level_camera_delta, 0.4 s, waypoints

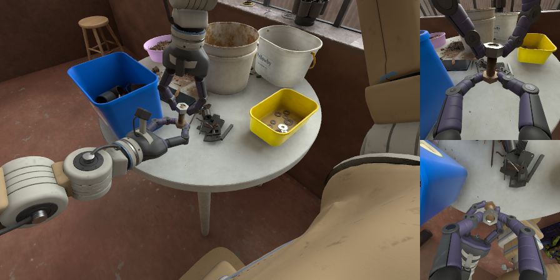R -66 298 358, -17 99 -3, 96 16 -24, 22, tips 0 -19 146, 0 20 147. L -78 351 353, 51 31 80, 84 2 -54, 20, tips 0 19 145, 0 -17 146. Camera 449, 0 76 65, 100 0 0

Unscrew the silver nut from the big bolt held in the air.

R500499500518395504485t500509497i500486495 L499499500500500499485t500479491i500532483
